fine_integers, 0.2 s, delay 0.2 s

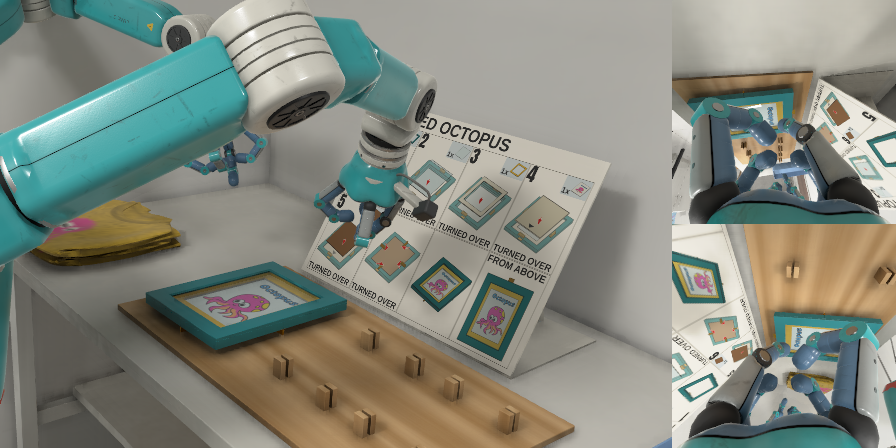R 572 -141 917, 7 36 -93, -83 53 15, 6, tips 0 0 123, 20 0 91, 0 20 91, -19 0 91. L 521 139 917, 19 -32 -93, 61 78 -14, 6, tips 0 0 123, 19 0 91, 0 -20 91, -19 0 91. Base. Camera -22 -1038 1300, 50 80 -33, 86 -51 7
57156,-14099,91685,-13454,25396,4293,601,0,23,12302,1967,0,9058,0,1964,9105,-1903,0,9144,52117,13935,91720,8859,26923,-3560,602,0,-20,12312,1887,0,9091,0,-1962,9123,-1889,0,9106,0,0,0

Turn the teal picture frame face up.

done
